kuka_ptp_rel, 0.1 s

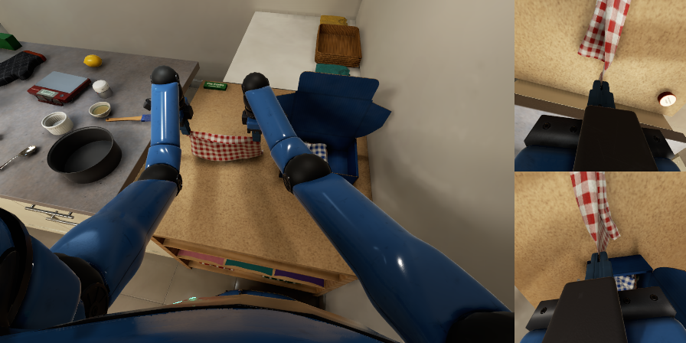R joints -27 59 39 -2 -95 -63, 668 79 168, 5 -1 -100, 100 0 5, 2. L joints 13 45 66 0 -108 -102, 670 347 168, 5 0 -100, -100 0 -5, 2. Torso joints 678. Base. Head 7 56. Camera 101 9 792, 55 7 -83, 12 -99 0

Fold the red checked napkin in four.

R: GRIP(5.2)
L: PTP_REL {A1 0.01, A2 -0.11, A3 0.34, A4 0.00, A5 -0.23, A6 -0.01}
L: GRIP(0.0)
SET_torso({t1 7.8})
